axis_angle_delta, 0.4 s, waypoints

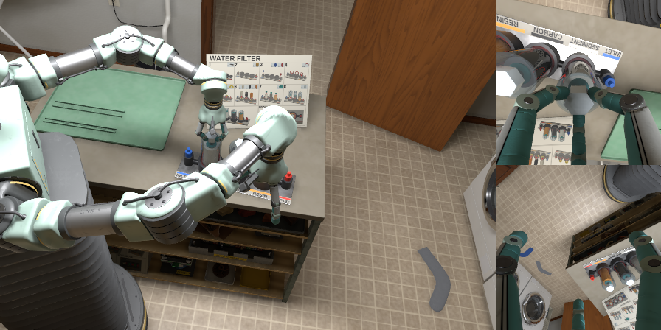R 599 -286 434, 0 0 -100, 0 100 0, 142, tips 0 -82 147, 71 41 147, -71 41 147. L 626 143 189, 0 0 -100, -99 -17 0, 31, tips 0 23 147, 20 -10 146, -21 -11 146. Base. Camera 248 -823 1321, 31 55 -78, 92 -38 9

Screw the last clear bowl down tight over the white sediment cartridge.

right position: 0.1 0.0 0.0; rotation: -0.28 0.96 -0.09 0.3
left position: 0.1 0.1 -0.2; rotation: 0.18 -0.60 0.78 0.4; gripper: 4.3; thumb: 0.0 0.7 0.0; index: 0.6 -0.4 0.0; middle: -0.6 -0.4 0.0
base: -0.1 0.1 0.0
